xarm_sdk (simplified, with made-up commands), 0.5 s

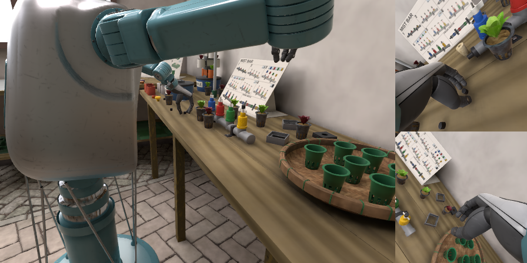R 519 -299 1052, 0 0 -100, 100 0 0, 26, tips 15 26 125, 23 67 125, 7 67 125. L 532 228 775, 0 0 -100, -100 8 0, 26, tips 16 -26 124, 24 -67 125, 7 -67 125. Base. Camera -82 -720 1078, 56 76 -34, 81 -59 1
right.set_servo_cartesian([519.5, -298.9, 1052.1, 179.8, 0.1, 90.0])
right.set_gripper_position(232)
right.move_thumb(14.8, 26.1, 124.8)
right.move_index(23.5, 67.3, 125.4)
right.move_middle(6.6, 67.1, 125.3)
left.set_servo_cartesian([531.8, 228.2, 774.8, 180.0, 0.2, -94.6])
left.set_gripper_position(233)
left.move_thumb(15.7, -25.8, 124.2)
left.move_index(24.3, -66.7, 125.5)
left.move_middle(6.7, -67.4, 125.5)
base.move(0.0, 0.0, 0.0)

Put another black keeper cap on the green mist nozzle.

right.set_servo_cartesian([519.5, -298.9, 1051.9, 179.8, 0.1, 90.0])
right.move_thumb(14.6, 26.2, 124.8)
right.move_index(23.5, 67.4, 125.4)
right.move_middle(6.5, 67.2, 125.3)
left.set_servo_cartesian([531.8, 228.1, 773.9, 179.9, 0.2, -94.6])
left.set_gripper_position(101)
left.move_thumb(15.0, -32.3, 124.2)
left.move_index(23.7, -57.6, 125.6)
left.move_middle(6.8, -57.5, 125.6)
